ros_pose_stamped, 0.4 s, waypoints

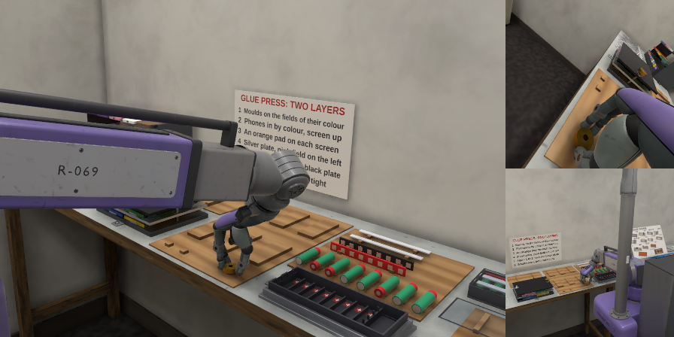R 578 17 820, 0 0 -100, 0 100 0, 24, tips 15 26 122, 24 65 123, 6 65 122, -8 31 78, -18 32 70. Base. Camera 0 -559 1237, 71 65 -27, 68 -74 2
pose: {position: {x: 0.5780, y: 0.0173, z: 0.8204}, orientation: {x: 0.001, y: -1.000, z: 0.002, w: 0.002}}
gripper: {position: 0.0242}
thumb: {thumb_x: 0.0151, thumb_y: 0.0258, thumb_z: 0.1217}
index: {index_x: 0.0237, index_y: 0.0651, index_z: 0.1231}
middle: {middle_x: 0.0062, middle_y: 0.0650, middle_z: 0.1222}
ring: {ring_x: -0.0083, ring_y: 0.0312, ring_z: 0.0780}
little: {little_x: -0.0185, little_y: 0.0320, little_z: 0.0704}
base: {forward: 0.0000, left: 0.0000, turn_left: 0.000}

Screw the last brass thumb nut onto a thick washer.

pose: {position: {x: 0.5781, y: 0.0173, z: 0.8203}, orientation: {x: 0.001, y: -1.000, z: 0.002, w: 0.002}}
gripper: {position: 0.0060}
thumb: {thumb_x: 0.0160, thumb_y: 0.0402, thumb_z: 0.1181}
index: {index_x: 0.0226, index_y: 0.0565, index_z: 0.1211}
middle: {middle_x: 0.0055, middle_y: 0.0575, middle_z: 0.1193}
ring: {ring_x: -0.0082, ring_y: 0.0295, ring_z: 0.0715}
little: {little_x: -0.0156, little_y: 0.0314, little_z: 0.0637}
base: {forward: -0.0001, left: -0.0001, turn_left: 0.000}
